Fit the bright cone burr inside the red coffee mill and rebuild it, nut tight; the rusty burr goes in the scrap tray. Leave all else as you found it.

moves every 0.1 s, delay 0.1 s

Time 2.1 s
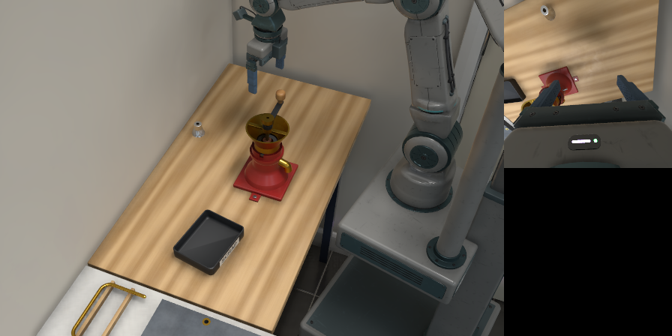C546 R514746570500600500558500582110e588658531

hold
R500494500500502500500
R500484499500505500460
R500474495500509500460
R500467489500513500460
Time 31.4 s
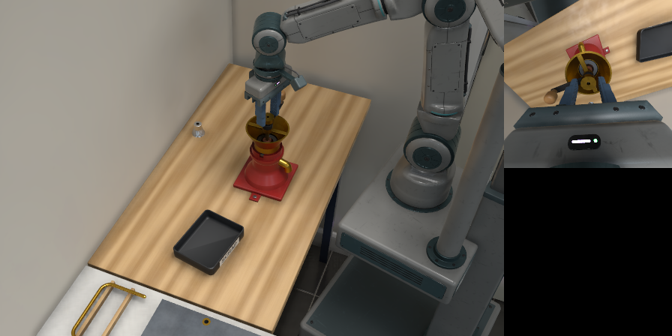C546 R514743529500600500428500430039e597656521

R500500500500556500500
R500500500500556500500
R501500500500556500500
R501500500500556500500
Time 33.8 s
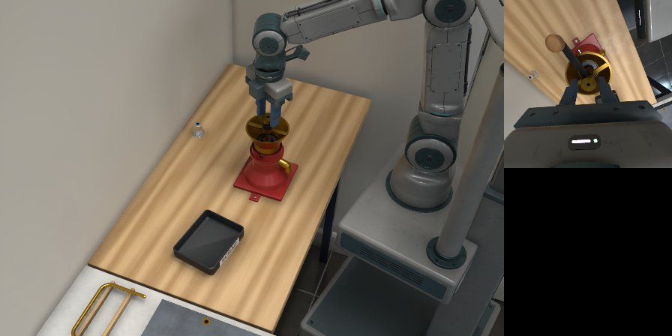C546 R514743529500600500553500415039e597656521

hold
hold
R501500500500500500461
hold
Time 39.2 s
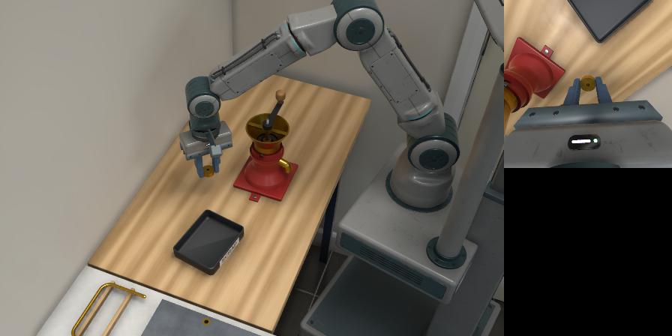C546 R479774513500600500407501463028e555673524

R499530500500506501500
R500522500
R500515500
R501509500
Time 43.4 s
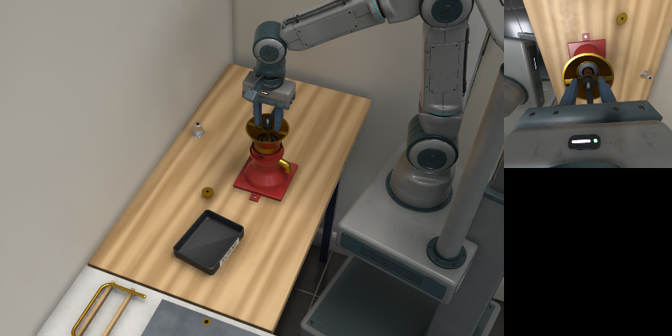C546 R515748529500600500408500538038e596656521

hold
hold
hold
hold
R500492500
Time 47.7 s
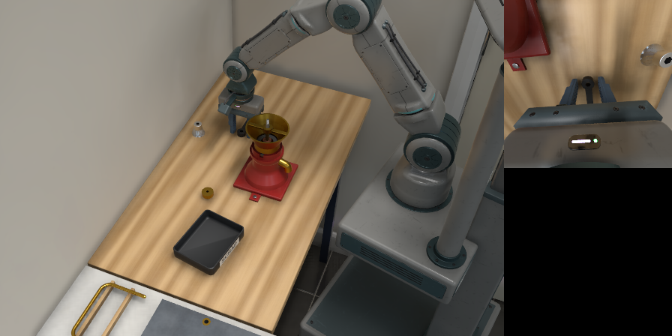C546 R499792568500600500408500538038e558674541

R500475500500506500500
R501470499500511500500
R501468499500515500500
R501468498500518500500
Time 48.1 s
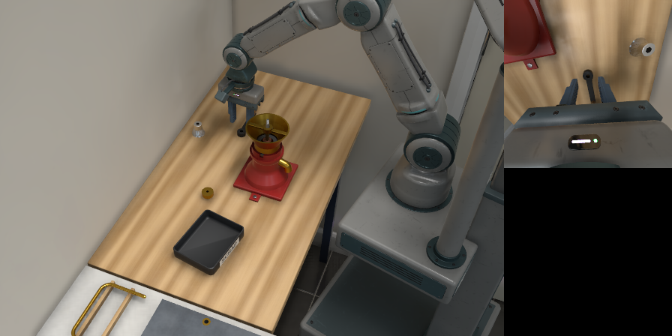C546 R499781568500600500412500548038e562670539

R501468496500519500500
R502468495500519500500
R503469494500518500500
R503469493500518500500
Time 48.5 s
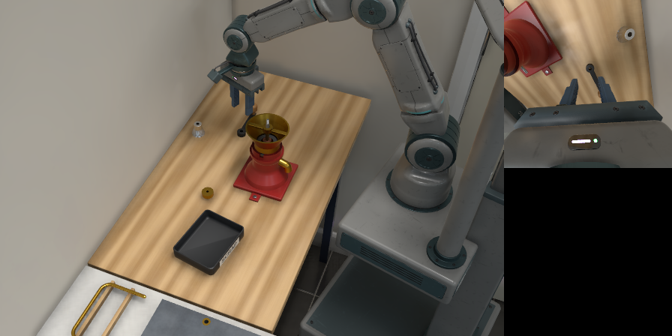C546 R499767566500600500429500571038e568666534

R504469490499518500500
R505470488499519500500
R506472487500519499500
R506474484500518499500
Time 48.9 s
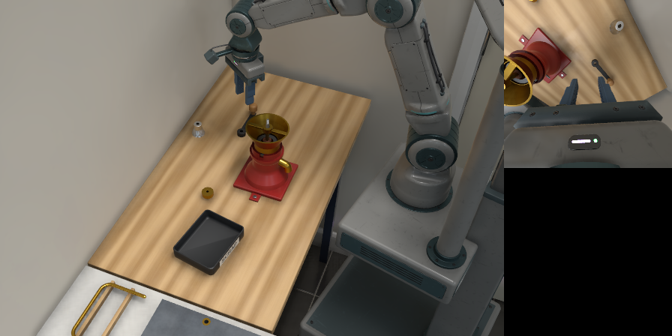C546 R501754562500600500451500587038e575662530

R507475482500518500500
R508477480500519500500
R510480477500519500500
R510483475500518500500
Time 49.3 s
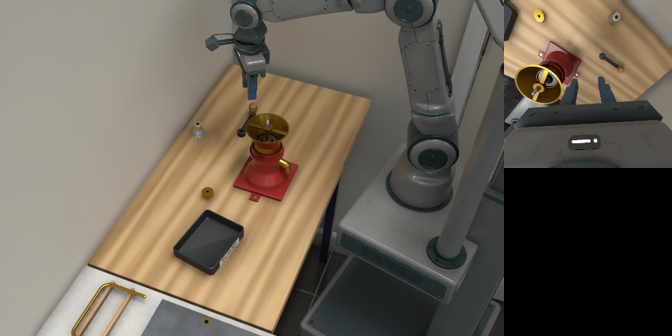C546 R504743554500600500477500597038e582659526

R511485474500518500500
R511488473499519500500
R512491472499519500500
R512494471500518500500
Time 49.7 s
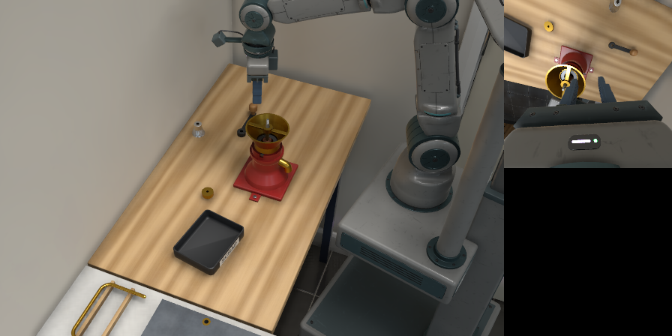C546 R509738542500600500505500600038e591657522

R512498471500518500500
R511503473500518499500
R507513480499515499500
R504522489499512500500
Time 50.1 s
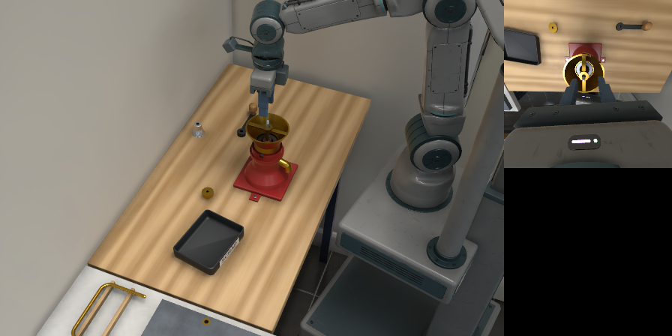C546 R514738531500600501530499595038e598656520

R502527496500507500500
R501526499
R500522500
R500516500
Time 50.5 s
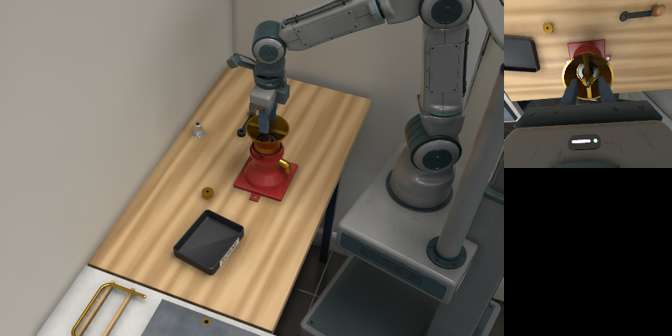C546 R514749529500600500539499592038e596656520

R500508500
hold
R500500500
R500500500500500500462
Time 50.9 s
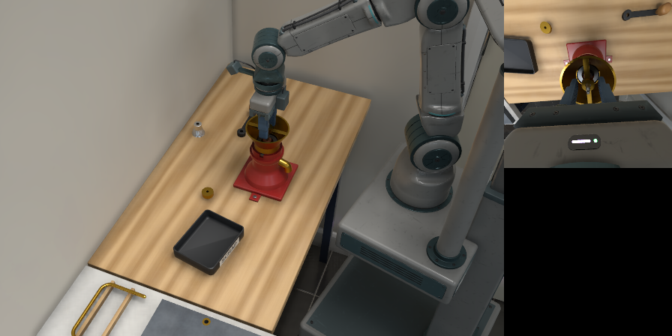C546 R514752529500600500538500592038e594656520

hold
hold
hold
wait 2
R500493500
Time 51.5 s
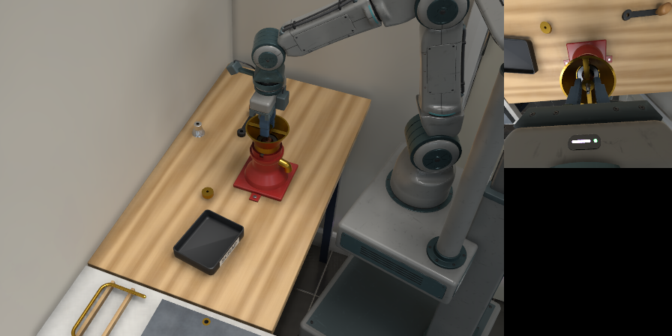C546 R514752529500600500538500592023e594656520

R500485500
R500476500
R501470500
R500462500
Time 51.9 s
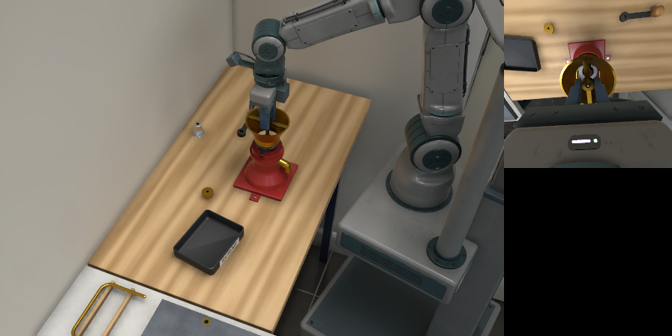C546 R514745529500600500538500592023e596656520

R500457501
R501461503
R503469507
R508482517
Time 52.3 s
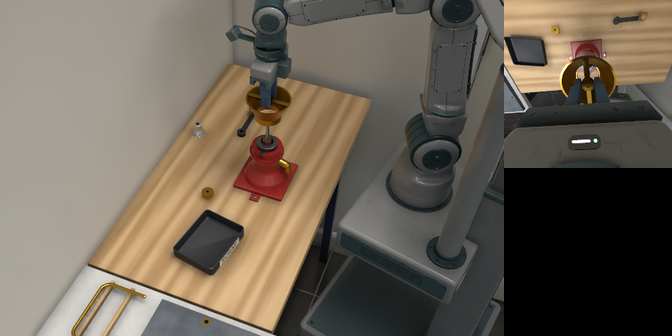C546 R515728530500600500538500592023e601655520

R513493529
R517505539
R518514544
R518523544
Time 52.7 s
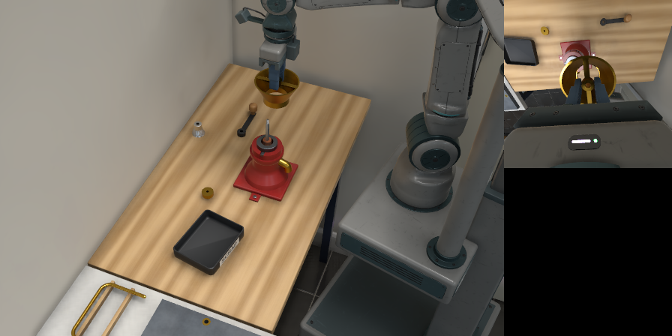C546 R520727543500600500538500592023e604655521

R517531540
R514538534
R511543528
R509547521
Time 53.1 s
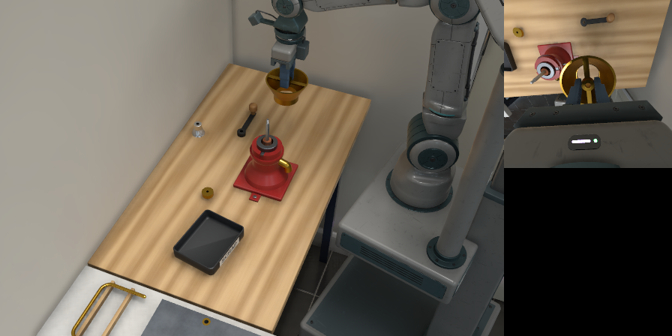C546 R527741559500600500538500592023e603655522

R507550516
R505552511
R503551507
R502544504e472506505
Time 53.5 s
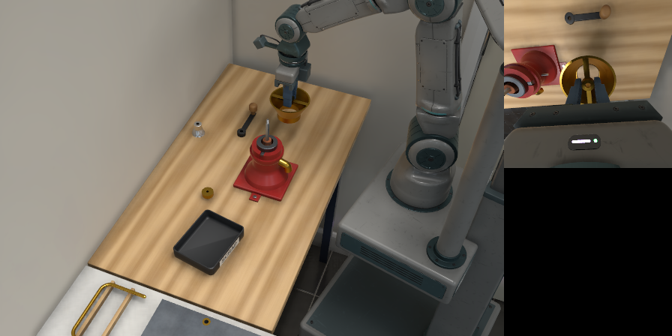C546 R530763565500600500538500592023e594657526

R501536502
R500527500
R500520500
R500513500
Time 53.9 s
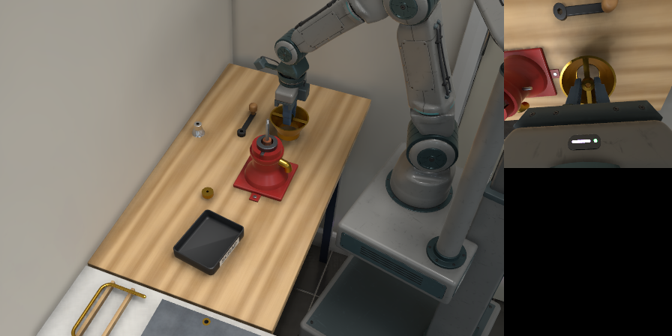C546 R530778566500600500538500592023e583659528

R500509500
hold
hold
R500500500
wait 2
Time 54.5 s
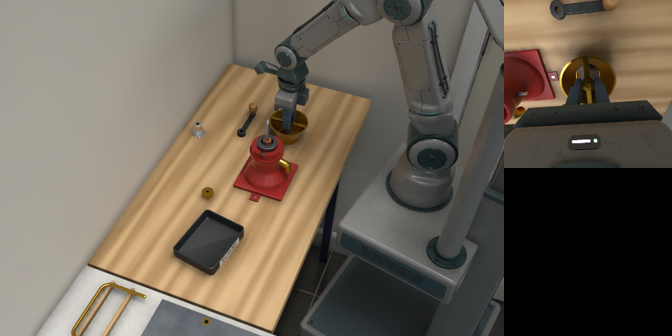C546 R530781566500600500538500592023e580660529

hold
hold
hold
hold
hold
R500500500500500500515
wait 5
R500492500
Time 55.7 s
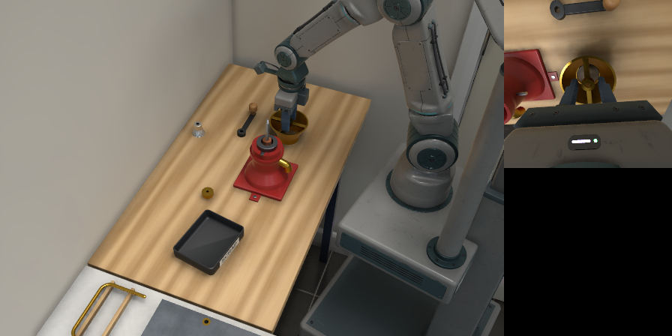C546 R530781566500600500538500592038e580660529

R501482499
R501469499
R499458498500500500528
R497450495
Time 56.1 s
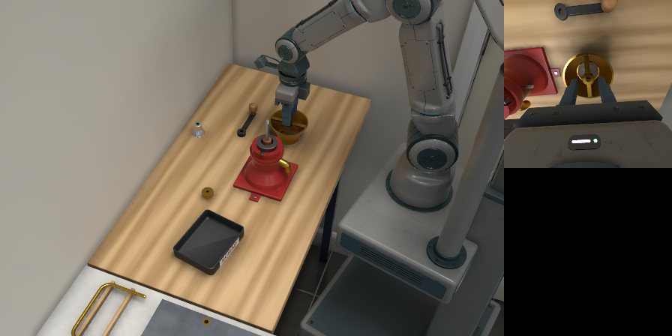C546 R530774566500600500538500592038e586658527

R496446491
R494447485
R491451477
R487458468
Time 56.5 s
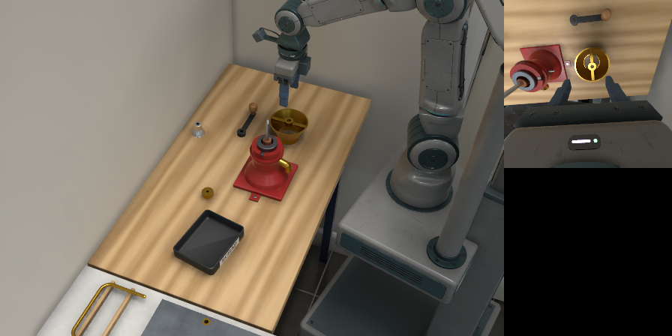C546 R528751562500600501538500592066e599656524

R483466461499500500500
R480477455
R479488451
R481499454
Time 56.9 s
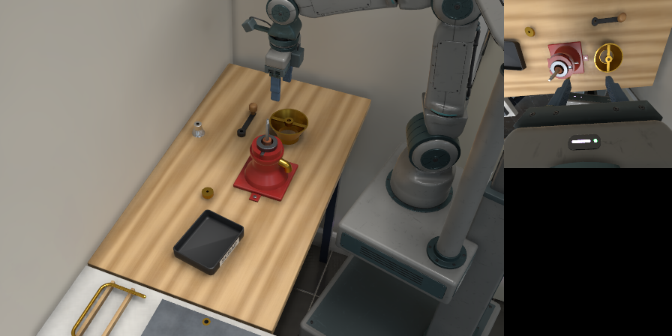C546 R522736546500600500538500592066e603655521

R484508461
R489519476
R495528488
R499537496
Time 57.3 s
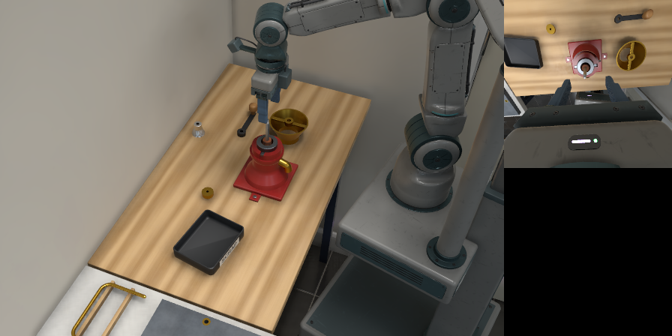C546 R515739530500600500538500592066e599656520

R500540499
R500537500
R500530501
R500523501
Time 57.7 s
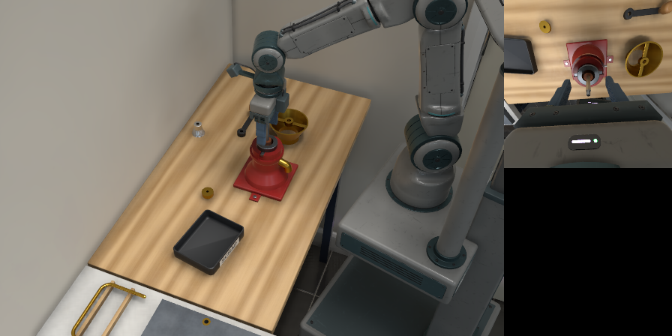C546 R514755529500600500538500592066e592657520

R500517501
R500509500
hold
hold
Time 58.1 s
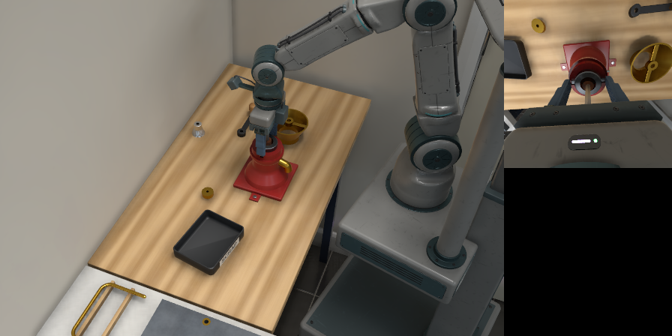C546 R514763529500600500538500592066e588657520

R500499500500500500460
R500500500500500500460
R500500500500500500460
R501500500500500500490
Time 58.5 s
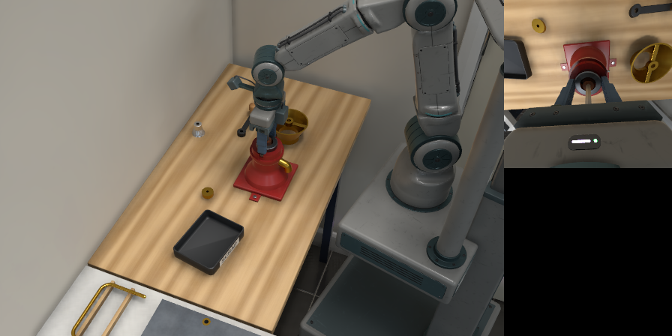C546 R514763529500600500538500592050e589657520

R501500501500500500490
R500500501500500500490
hold
R500500500
hold
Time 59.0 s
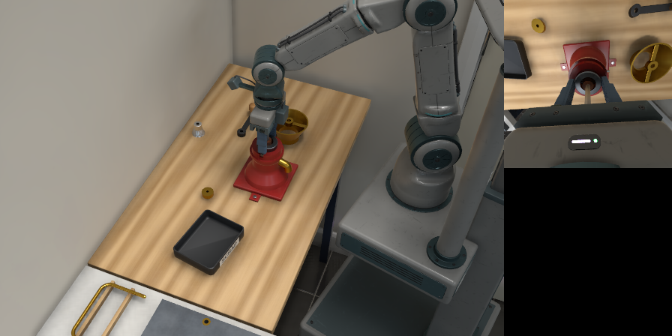C546 R514763529500600500538500592051e589657520

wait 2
R500493500
R500486500
R500479500
R500475500
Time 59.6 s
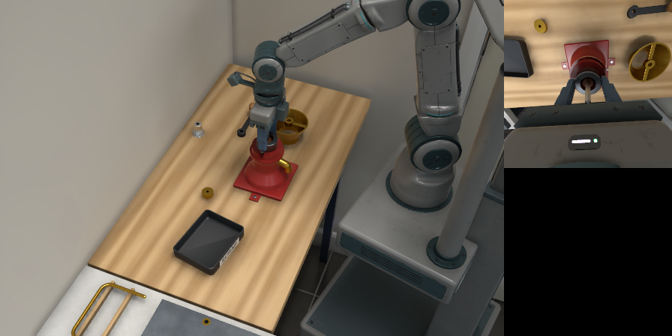C546 R515759529500600500538500592051e590657520

R500469500
R500463500
R500461500
R500462500
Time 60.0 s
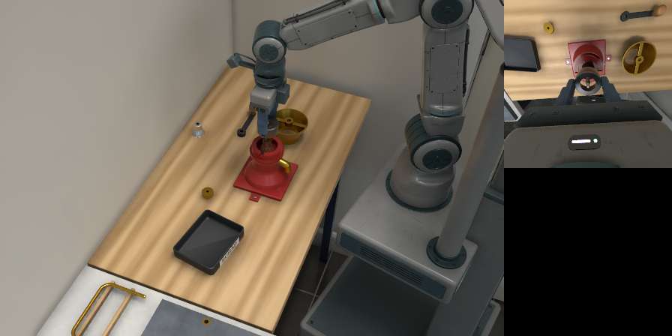C546 R514745529500600500538500592051e596656520

R496467500
R491474501
R479486502
R467496503
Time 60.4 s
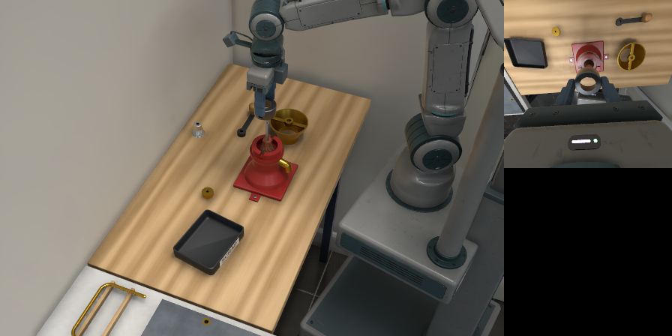C546 R512732529500600500538500592051e598656520

R456507503
R453516503
R455525503e453515498
R459532503
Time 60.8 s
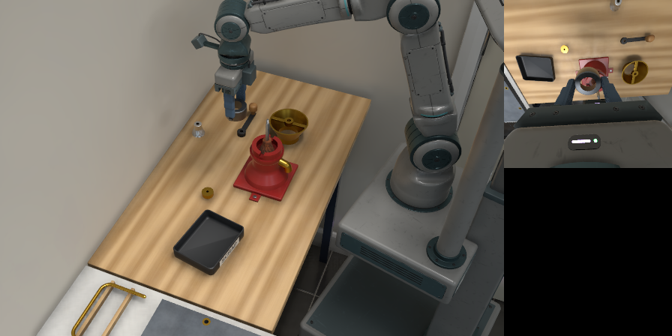C546 R494737530501600500538500592051e581659521

R465539503
R472545503
R479548502
R485550501
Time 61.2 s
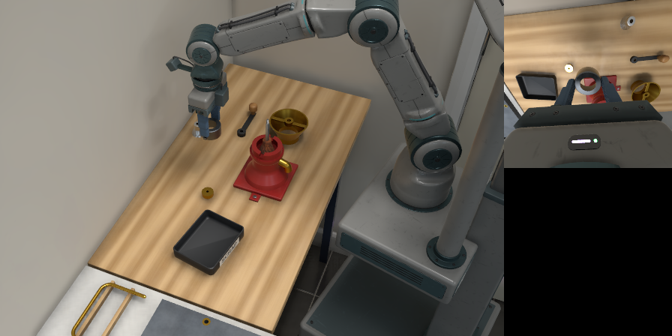C546 R479754531500600500538500592051e564667520

R490551501
R494551501
R496544501
R499535500
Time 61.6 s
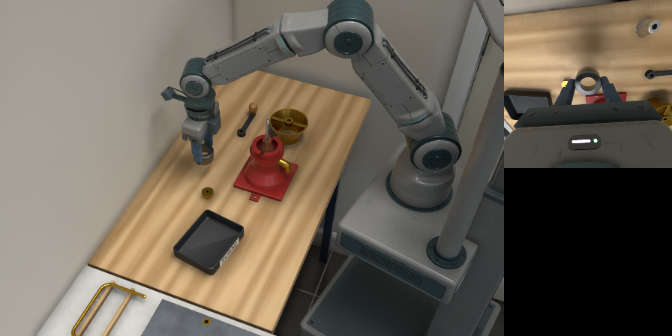C546 R475776532500600500538500592051e553674521

R500525500
R501519500
R500512500
R500508500
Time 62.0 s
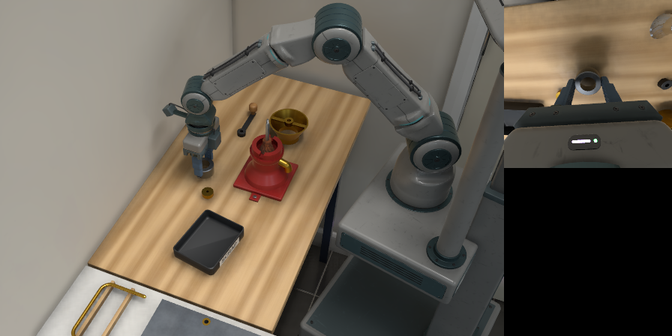C546 R475787532500600500538500592051e548678522

R500504500
hold
hold
R500500500
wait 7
R500500500500500500516
hold
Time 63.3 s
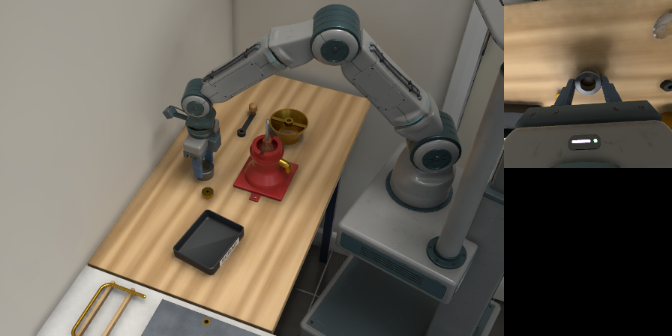C546 R475788532500600500538500592051e547679522

hold
hold
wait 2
R500492500
R501483501
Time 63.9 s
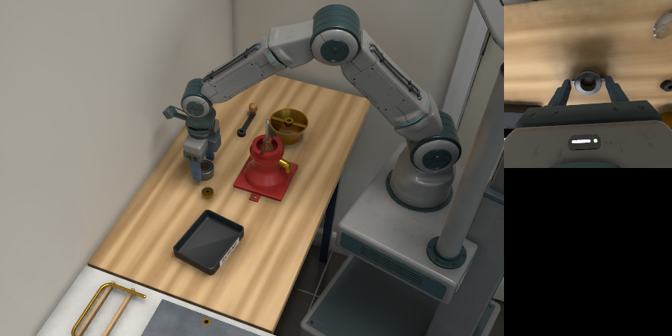C546 R475788532500600500538500592067e547679522

R505472500
R510465500500500500469
R519460498
R529458498
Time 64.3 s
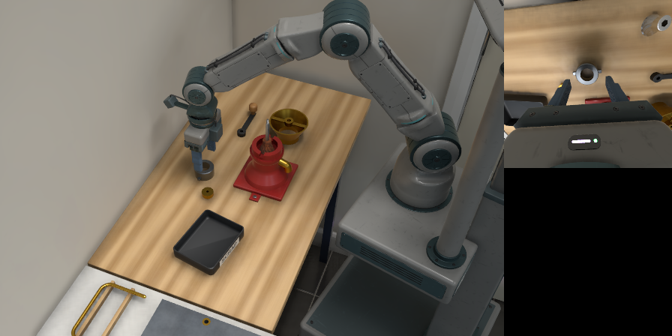C546 R477777532500600500538500592059e553674521

R535459497
R537461497
R538462497
R538461497
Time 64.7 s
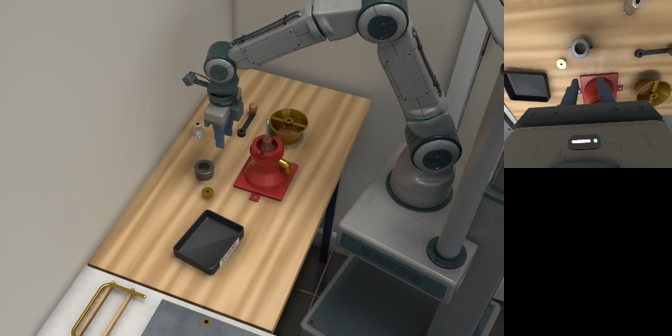C546 R491760531499600500538500592036e570664520

R538461497
R537464497
R532473498
R526484498
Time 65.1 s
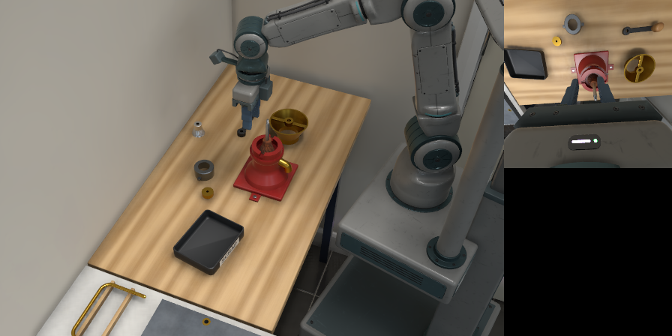C546 R507743529499600500538500592036e590657520

R516503499
R508521500
R502533500
R500537500
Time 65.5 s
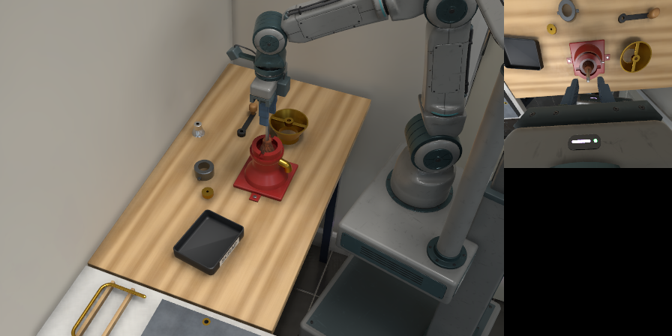C546 R515744529500600500538500592036e597656520

R500533500
R499527500
R500521500
R500516500
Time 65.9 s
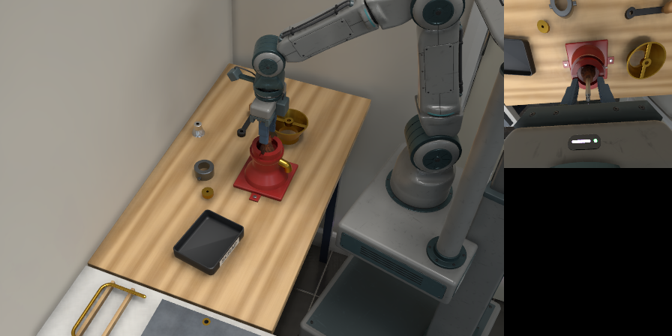C546 R514758529500600500538500592036e591657520

R500508501
hold
hold
R500500500500500500465
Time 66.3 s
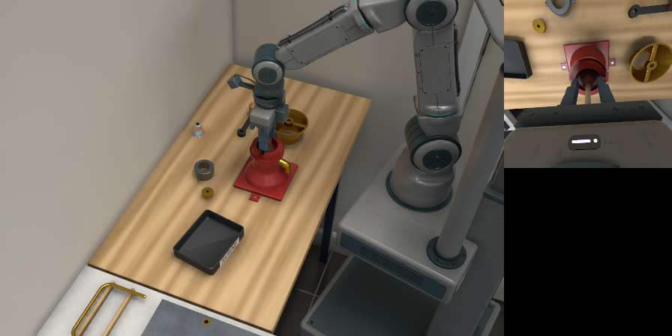C546 R514762529500600500538500592036e589657520

hold
hold
hold
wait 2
R500490500
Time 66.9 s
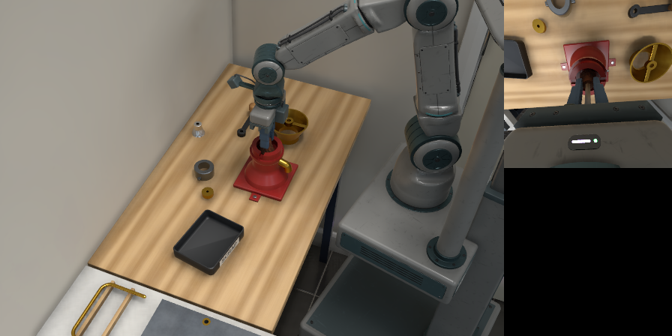C546 R514762529500600500538500592020e589657520

R500480500
R500471500
R500469500
R500464500
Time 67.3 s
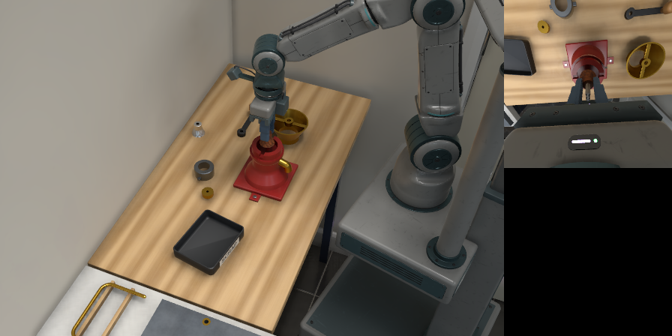C546 R514754529500600500538500592020e592657520

R500464500
R501466500
R500469500
R500470499
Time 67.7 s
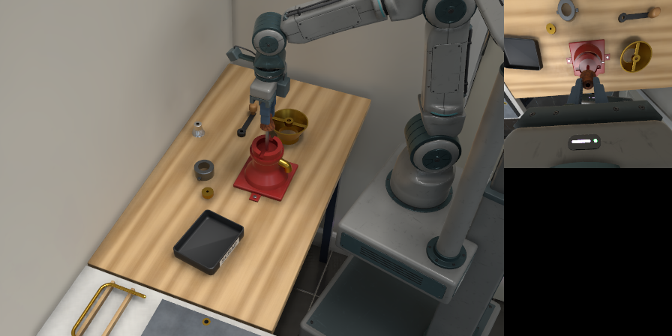C546 R514741529500600500538500592020e598656520

R498473496
R493483488
R487500479
R480513469
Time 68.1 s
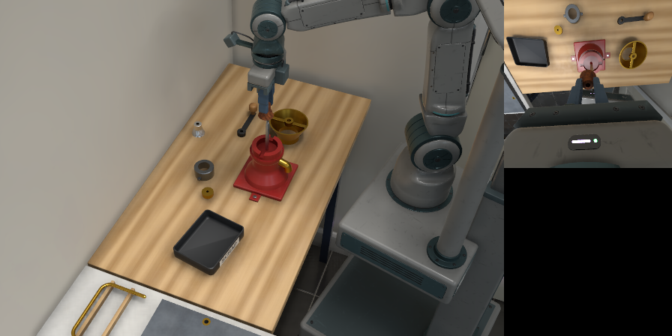C546 R512732525500600500538500592020e599655520

R476519462
R474522459
R474523459
R474522459
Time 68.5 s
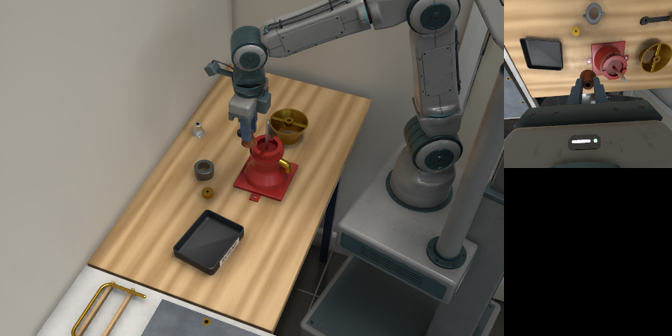C546 R502740509500600500538500592020e588657517

R474522458e468511484
R474523458
R475525459
R477530464
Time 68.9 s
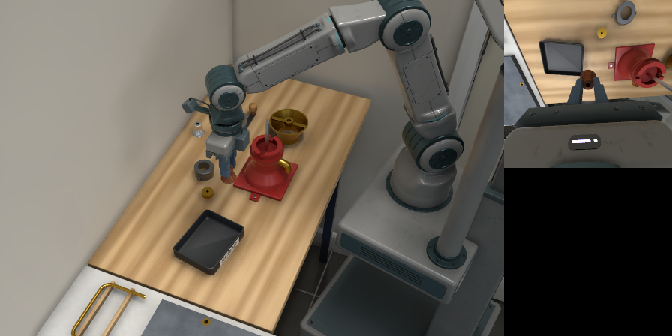C546 R491750491500600500538500592020e574662511

R480536469
R486542477
R491545485
R496539494
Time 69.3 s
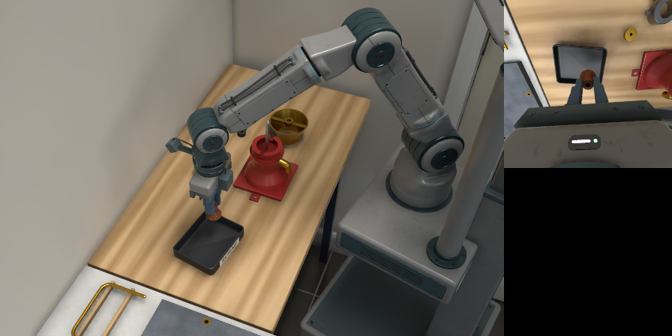C546 R483767479500600500538500592020e560670505

R499528499
R501514501
R500504500
hold
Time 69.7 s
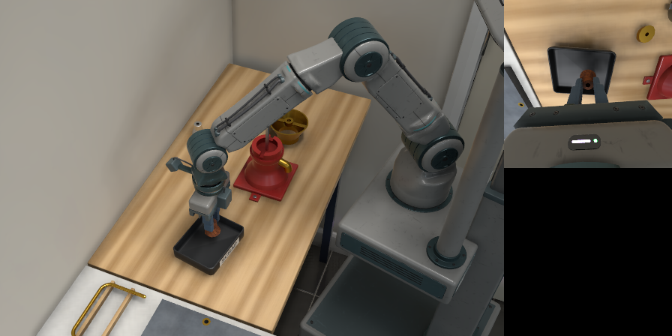C546 R483777478500600500538500592020e555674503

hold
R500508501
R501516501
R500519501
R500516500
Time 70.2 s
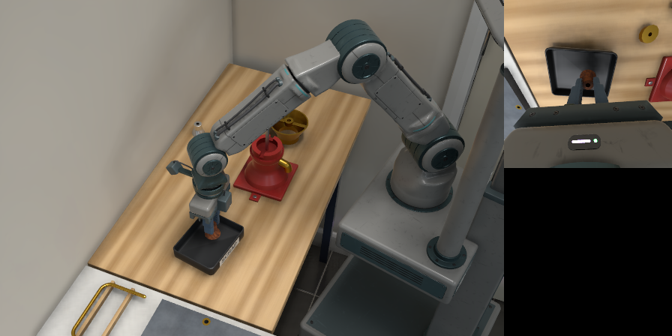C546 R483781478500600500538500592020e554675502

R500511500
R501507500
R500503500
hold
